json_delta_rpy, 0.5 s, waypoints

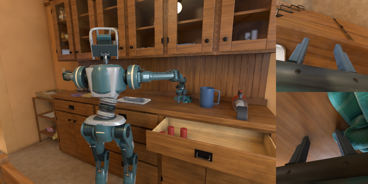R 474 -571 201, -4 5 -100, 67 -74 -6, 56. L 403 246 297, 0 0 -100, 25 97 0, 56. Base. Camera -1034 -477 599, 96 21 -20, 21 -98 -3

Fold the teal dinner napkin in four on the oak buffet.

{"right": {"position": {"x": -16.8, "y": 4.3, "z": -1.9}, "rotation": {"roll": 0.5, "pitch": 0.3, "yaw": 3.7}}, "left": {"position": {"x": 0.1, "y": -0.2, "z": 0.2}}, "base": {"forward": 0.0, "left": 0.2, "turn_left": 0.0}}
